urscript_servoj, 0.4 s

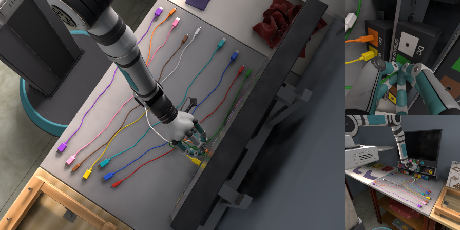R joints 4 75 92 9 -46 34, 752 -73 144, 84 -17 -51, 29 -66 69, 4, tips 0 -17 145, 3 -5 143, 5 6 144, -5 3 144, -16 -1 145. Torso joints 915. Base. Camera 748 -244 1274, -11 19 -98, 85 53 1
servoj([0.0641, 1.3013, 1.6095, 0.1609, -0.8045, 0.5856])
rq_move(249)
set_thumb([0.000, -0.017, 0.145])
set_index([0.003, -0.005, 0.143])
set_middle([0.005, 0.006, 0.144])
set_ring([-0.005, 0.003, 0.144])
set_little([-0.016, -0.001, 0.145])
set_torso([0.915])
set_base([0.000, 0.000, 0.0000])

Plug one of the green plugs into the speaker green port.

servoj([0.0643, 1.3094, 1.5948, 0.1596, -0.8028, 0.5857])
rq_move(240)
set_thumb([0.000, 0.001, 0.134])
set_index([-0.017, 0.005, 0.125])
set_middle([-0.009, -0.013, 0.125])
set_ring([0.012, -0.016, 0.124])
set_little([0.011, 0.002, 0.126])
